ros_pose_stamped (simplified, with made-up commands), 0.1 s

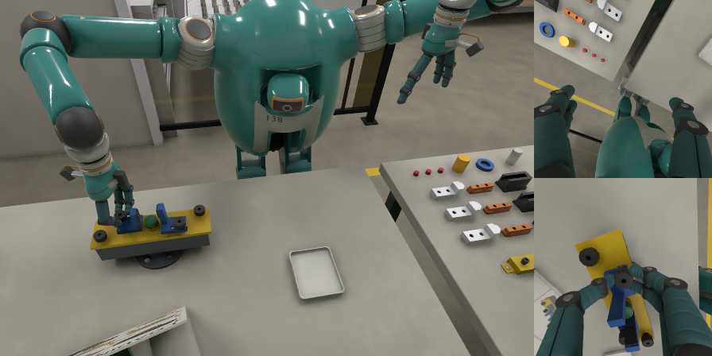R 398 -444 964, 0 0 -100, -96 27 0, 16, tips 0 -18 145, 12 16 146, -12 15 146. L 300 271 1152, 1 0 -100, 42 -91 1, 126, tips 0 75 145, 12 -74 147, -12 -74 147. Base. Camera 918 -227 1548, -70 15 -70, 19 98 2
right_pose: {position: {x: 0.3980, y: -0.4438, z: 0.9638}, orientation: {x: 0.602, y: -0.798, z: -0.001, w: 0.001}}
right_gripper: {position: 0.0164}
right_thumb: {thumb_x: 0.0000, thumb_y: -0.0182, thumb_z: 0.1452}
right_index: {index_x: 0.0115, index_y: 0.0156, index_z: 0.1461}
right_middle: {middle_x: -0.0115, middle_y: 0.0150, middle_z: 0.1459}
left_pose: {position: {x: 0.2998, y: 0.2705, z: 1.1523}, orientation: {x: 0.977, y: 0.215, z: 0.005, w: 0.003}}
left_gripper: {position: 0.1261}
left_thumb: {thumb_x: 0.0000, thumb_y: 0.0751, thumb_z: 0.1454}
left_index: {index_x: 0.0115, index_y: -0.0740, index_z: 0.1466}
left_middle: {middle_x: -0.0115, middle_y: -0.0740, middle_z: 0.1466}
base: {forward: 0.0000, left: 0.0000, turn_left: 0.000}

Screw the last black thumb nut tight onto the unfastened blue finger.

right_pose: {position: {x: 0.3975, y: -0.4457, z: 0.9608}, orientation: {x: 0.419, y: -0.908, z: -0.001, w: 0.001}}
right_gripper: {position: 0.0009}
right_thumb: {thumb_x: 0.0000, thumb_y: -0.0091, thumb_z: 0.1421}
right_index: {index_x: 0.0115, index_y: 0.0074, index_z: 0.1431}
right_middle: {middle_x: -0.0115, middle_y: 0.0079, middle_z: 0.1438}
left_pose: {position: {x: 0.2999, y: 0.2703, z: 1.1519}, orientation: {x: 0.977, y: 0.215, z: 0.005, w: 0.002}}
base: {forward: 0.0000, left: -0.0001, turn_left: 0.000}
